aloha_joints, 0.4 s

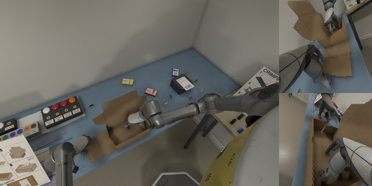R joints 22 27 -55 107 20 -65 25, 521 -47 18, -5 -5 -100, 76 65 -7, 42, tips 12 10 131, 17 89 132, 7 47 80, -11 44 71. L joints 33 39 -40 76 95 -56 -67, 633 207 11, 5 -20 -98, -20 96 -21, 31, tips 14 -17 122, 17 -81 123, 6 -47 80, -11 -44 71. Torso joints 893. Base. Camera 224 261 927, 40 -46 -79, -74 -67 2
[0.578, 0.682, -0.692, 1.322, 1.664, -0.972, -1.169, 0.30, 0.014, -0.017, 0.122, 0.017, -0.081, 0.123, 0.006, -0.047, 0.080, -0.011, -0.044, 0.071, 0.390, 0.472, -0.968, 1.861, 0.347, -1.127, 0.443, 0.40, 0.012, 0.010, 0.131, 0.017, 0.089, 0.132, 0.007, 0.047, 0.080, -0.011, 0.044, 0.071, 0.893, 0.000, 0.000, 0.000]

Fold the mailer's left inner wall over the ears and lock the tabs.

[0.577, 0.724, -0.694, 1.448, 1.631, -0.967, -1.046, 0.16, 0.015, -0.023, 0.123, 0.016, -0.082, 0.124, 0.006, -0.047, 0.080, -0.011, -0.044, 0.071, 0.402, 0.463, -0.979, 1.832, 0.366, -1.140, 0.437, 0.51, 0.012, 0.011, 0.131, 0.017, 0.111, 0.131, 0.007, 0.048, 0.079, -0.011, 0.044, 0.071, 0.892, 0.000, 0.000, 0.000]
